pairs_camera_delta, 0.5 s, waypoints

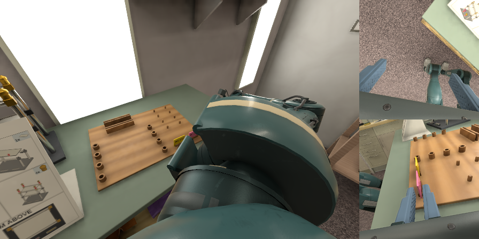R 109 19 626, -80 57 -19, -54 -52 66, 14. L -495 352 -5, 0 78 62, 44 -56 71, 110. Base. Head -64 38. Camera 464, 0 -78 -62

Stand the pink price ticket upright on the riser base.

R: position x=-36 y=+28 z=-12 rotation rx=-0.3 ry=+1.0 rz=+0.1 | L: position x=+0 y=+0 z=+0 | base forward=+0 left=+0 turn_left=+0.0
